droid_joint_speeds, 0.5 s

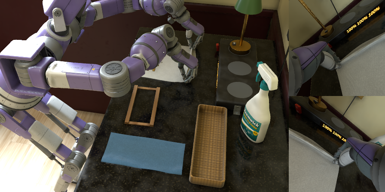R joints 129 6 -87 81 -122 84 -105, 606 88 15, 0 0 -100, 100 2 0, 0, tips 15 38 124, 22 50 125, 6 49 124, -12 47 122. L joints 106 62 -57 99 63 -77 34, 601 317 16, 0 0 -100, -100 -3 0, 0, tips 15 -37 126, 22 -49 125, 3 -44 124, -12 -47 121. Torso joints 296. Base. Camera 710 -1048 909, -18 73 -66, 97 24 0

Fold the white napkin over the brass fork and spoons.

[0.04, 0.02, 0.03, 0.05, 0.04, 0.05, 0.01, 1.00, 0.000, 0.000, 0.000, 0.000, 0.000, 0.000, 0.000, 0.000, 0.000, 0.000, 0.000, 0.000, 0.03, 0.02, 0.03, 0.05, 0.03, -0.06, 0.01, 1.00, 0.001, -0.003, -0.003, 0.000, 0.002, -0.002, 0.000, 0.000, 0.000, 0.000, 0.000, 0.000, 0.000, 0.000, 0.000, 0.000]
